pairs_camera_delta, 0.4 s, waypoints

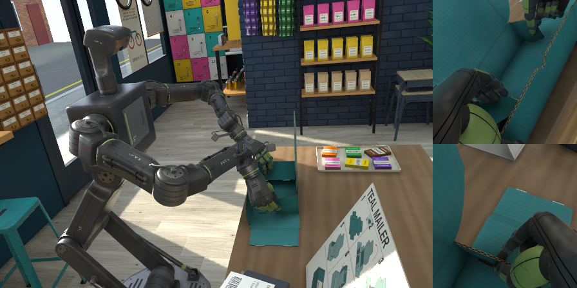R 206 207 1142, 63 60 50, -3 66 -75, 0, tips 16 37 123, 18 48 121, 6 45 62, -11 43 56, -22 41 51. L 156 101 1336, 27 92 28, -66 -4 75, 66, tips 15 -6 124, 21 -87 125, 4 -87 125, -12 -91 121, -27 -89 109. Base. Camera 1523, -12 -91 -40

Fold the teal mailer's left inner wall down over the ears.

R: position x=-1 y=+10 z=+5 rotation rx=+0.1 ry=-0.8 rz=+1.5 grip=+1 thumb thumb_x=+5 thumb_y=+30 thumb_z=-14 index index_x=+3 index_y=-19 index_z=-10 middle middle_x=+0 middle_y=+0 middle_z=+1 ring ring_x=+0 ring_y=+0 ring_z=+0 little little_x=+0 little_y=+0 little_z=+0 | L: position x=+3 y=-4 z=+13 rotation rx=+2.3 ry=+11.7 rz=+6.7 grip=+1 thumb thumb_x=+0 thumb_y=+0 thumb_z=+0 index index_x=+0 index_y=-1 index_z=+1 middle middle_x=+0 middle_y=+0 middle_z=+0 ring ring_x=-1 ring_y=+0 ring_z=+1 little little_x=-1 little_y=-1 little_z=+0 | base forward=+0 left=+0 turn_left=+0.1
